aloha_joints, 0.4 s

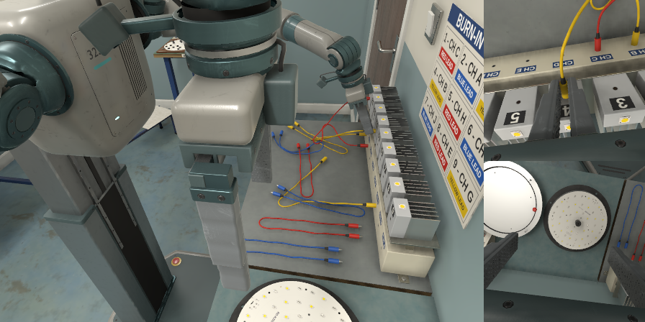R joints -22 133 31 121 -55 73 -135, 462 -330 474, 0 0 -100, 0 100 0, 128. L joints 67 53 -80 101 58 -69 50, 683 339 159, 38 0 -92, 2 100 0, 11. Torso joints 832. Base. Camera 522 -538 720, -22 75 -62, 97 21 -9
[1.171, 0.929, -1.400, 1.761, 1.004, -1.203, 0.876, 0.09, -0.389, 2.313, 0.541, 2.109, -0.955, 1.268, -2.354, 1.00, 0.832, 0.000, 0.000, 0.000]

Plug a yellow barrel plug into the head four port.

[1.181, 0.934, -1.420, 1.767, 0.990, -1.184, 0.893, 0.00, -0.392, 2.315, 0.542, 2.103, -0.953, 1.269, -2.357, 1.00, 0.831, 0.000, 0.000, 0.000]
